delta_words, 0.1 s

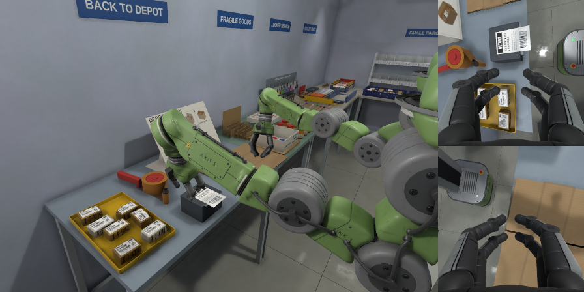R 199 486 990, -11 94 -33, -89 5 44, 13, tips 18 -15 146, 18 14 147, -18 14 147, -18 -14 146. L -85 425 630, 6 90 43, 72 26 -64, 40, tips 18 28 147, 18 -28 146, -18 -28 146, -18 28 146. Base. Camera 614, 1 41 91, 100 -3 0

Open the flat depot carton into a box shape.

R away 1 tipaway 0 open 1i500500500m500500500r500500500 L away 1 tipaway 0 open 1i500500500m500500500r500500500 B532451509
